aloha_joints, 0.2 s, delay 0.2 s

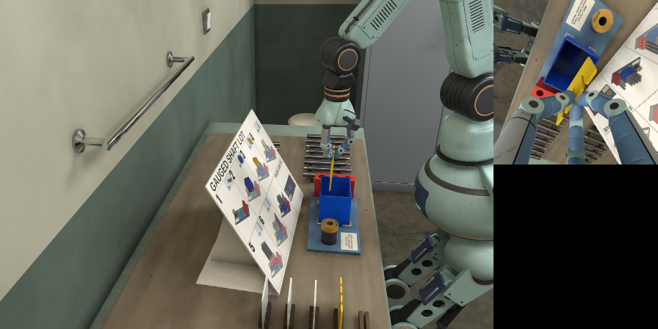R joints -25 5 125 -5 43 28, 324 150 209, 1 0 -100, 100 0 1, 0, tips 0 -9 146, 6 5 146, -6 4 146. Torso joints 280. Base. Camera 351 1222 750, 16 -87 -47, -99 -16 -3
[-0.431, 0.081, 2.178, -0.085, 0.758, 0.489, 0.00, 0.000, -0.009, 0.146, 0.006, 0.005, 0.146, -0.006, 0.004, 0.146, 0.280, 0.000, 0.000, 0.000]

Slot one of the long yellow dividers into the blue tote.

[-0.419, 0.122, 2.163, -0.055, 0.760, 0.425, 0.01, 0.000, 0.004, 0.139, -0.011, -0.006, 0.135, 0.009, -0.005, 0.135, 0.280, 0.000, 0.000, 0.000]
